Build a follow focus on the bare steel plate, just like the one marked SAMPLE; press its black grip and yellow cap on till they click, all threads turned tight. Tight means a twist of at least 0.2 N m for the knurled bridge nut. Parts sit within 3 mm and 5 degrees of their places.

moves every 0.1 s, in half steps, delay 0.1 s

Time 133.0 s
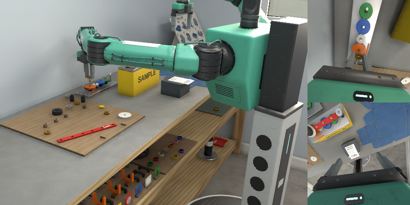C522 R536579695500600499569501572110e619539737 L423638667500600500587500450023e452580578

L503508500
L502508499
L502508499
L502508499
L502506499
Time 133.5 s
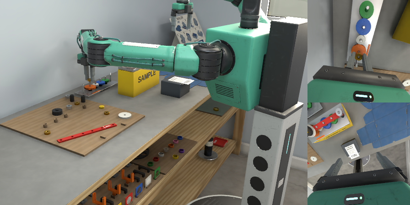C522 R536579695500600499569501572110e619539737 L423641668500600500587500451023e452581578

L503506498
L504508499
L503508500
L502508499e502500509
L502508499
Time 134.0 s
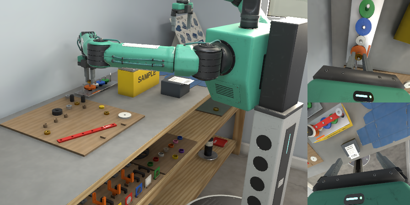C522 R536579695500600500569501572110e619539737 L423644668500600500587500450023e452583578

L502508499
L502508499
L502506499
L502508499
L502508499
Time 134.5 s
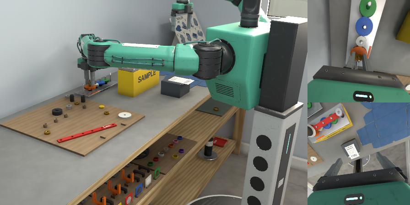C522 R536579695500600499570501572110e619539737 L423647668500600500587500450023e452583579

L502508499
L503506498
hold
hold
L502500499500500500510
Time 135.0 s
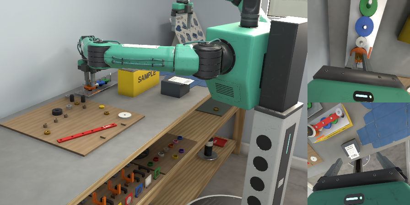C522 R536579695500600499569501572110e619539737 L423649668500600500587500450023e452584578

hold
hold
hold
hold
L502482499
L503460498
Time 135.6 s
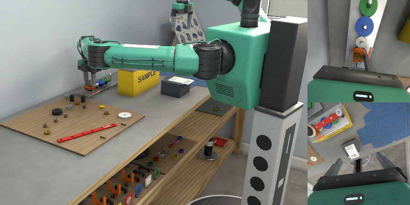C522 R536579695500600499569501572110e619539737 L423649668500600500587500450033e452584579

L500438483500496500500
L495430464500494500503
L491448437500490500500e492476449
L487474415500486500500e492484426
L484498402500484500500e493500418
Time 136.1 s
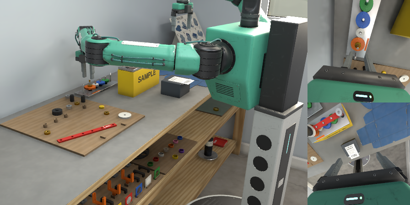C522 R536579695500600499569501572110e619539737 L422635660500600500589500455036e451578570

L484510402500482500500e498508417
L484516405500482500500e501510422
L485520406499484498500e505510426
L489528418499486498500e506512441
L491538437500490500500e507514455
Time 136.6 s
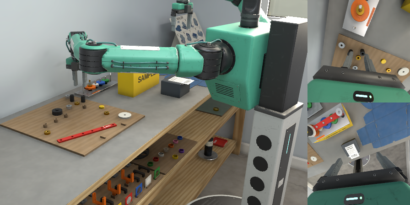C522 R536579695500600499569501572110e619539737 L417639633500600500595500470036e450579546

L496544461500494500500
L498540481
L502524496
L502508499
hold
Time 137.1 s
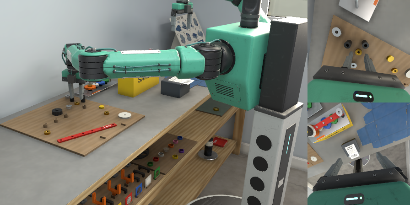C522 R536579695500600500569501572110e619539737 L415649624500600500597500475036e452583538

hold
hold
L503498500
hold
L504498502
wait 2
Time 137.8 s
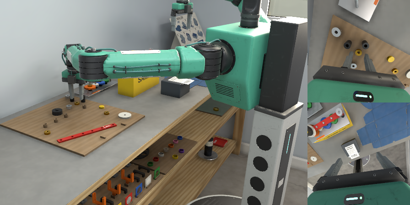C522 R536579695500600500569501572110e619539737 L415649624500600500597500475036e452583538

hold
L503510500
L501522502
L501526502
L503522500
L504512499
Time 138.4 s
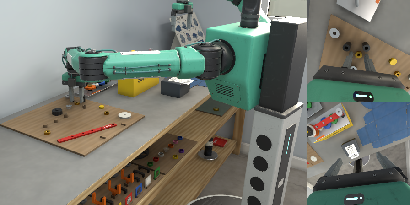C522 R536579695500600500569501572110e619539737 L415654624500600500597500475036e452584539

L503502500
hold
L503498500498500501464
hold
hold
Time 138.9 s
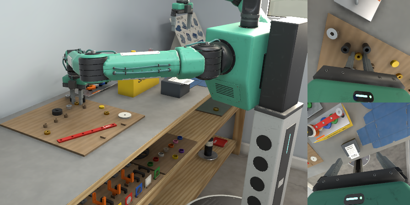C522 R536579695500600500569501572110e619539737 L415656624500600500597500475023e451585539

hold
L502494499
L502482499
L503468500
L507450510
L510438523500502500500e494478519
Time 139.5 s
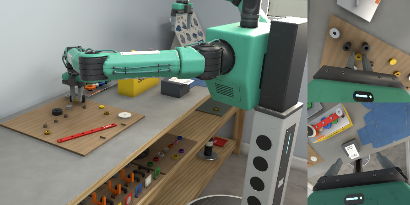C522 R536579695500600500569501572110e619539737 L415651624500600500597500475023e452584539

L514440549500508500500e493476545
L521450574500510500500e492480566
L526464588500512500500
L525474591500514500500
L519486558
